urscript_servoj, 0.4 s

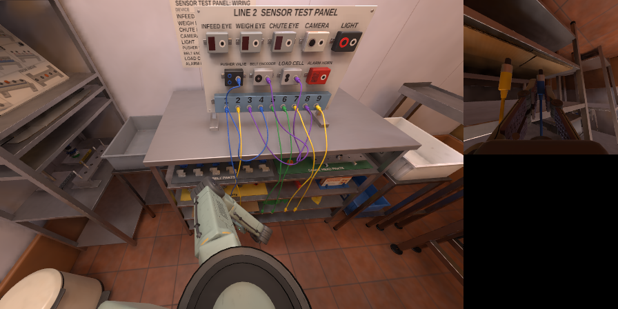R joints -31 66 147 96 -23 -99 20, 621 88 423, 48 71 -52, -82 57 2, 13. Torso joints 581. Base. Head 10 45. Camera 237 14 1313, 70 12 -71, 17 -99 0
servoj([-0.5426, 1.1548, 2.5616, 1.6748, -0.4048, -1.7326, 0.3427])
rq_move(227)
set_torso([0.581])
set_base([0.000, 0.000, 0.0000])
set_head([0.1732, 0.7848])

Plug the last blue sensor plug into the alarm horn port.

servoj([-0.7645, 1.2866, 2.4623, 2.0760, -0.4676, -1.7544, 0.2322])
rq_move(255)
set_base([0.000, 0.000, 0.0001])
set_head([0.1719, 0.7838])
